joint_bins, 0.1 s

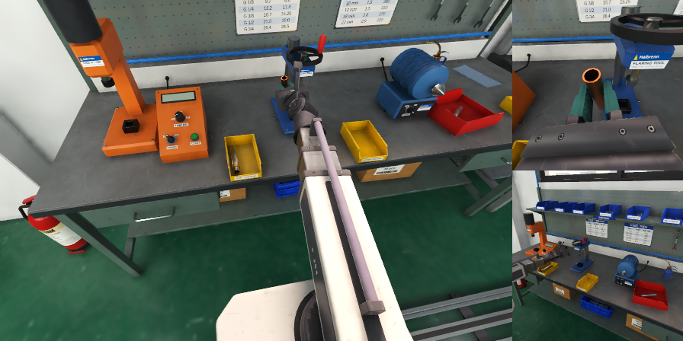R joints 9 58 58 45 -13 126, 741 -75 217, 99 1 -16, 4 -99 15, 21. Torso joints 576. Base. Camera 31 156 653, 64 -11 -76, -18 -98 0

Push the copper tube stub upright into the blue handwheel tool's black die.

128 128 128 128 128 128 0 120 128 128 128
